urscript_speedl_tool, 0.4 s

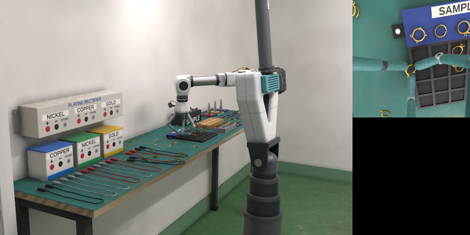R 30 533 2120, -1 100 8, 93 -2 37, 15, tips 0 -14 166, 12 7 167, -12 7 167. Base. Camera 542, 0 19 98, 100 0 0

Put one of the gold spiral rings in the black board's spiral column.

speedl(in_tool([0.019, 0.010, 0.033, 0.01, 0.00, -0.09]), a=5)
rq_move(235)
set_thumb([0.000, -0.007, 0.002])
set_index([0.006, 0.004, 0.002])
set_middle([-0.007, 0.005, 0.004])
set_base([0.000, 0.000, 0.000])
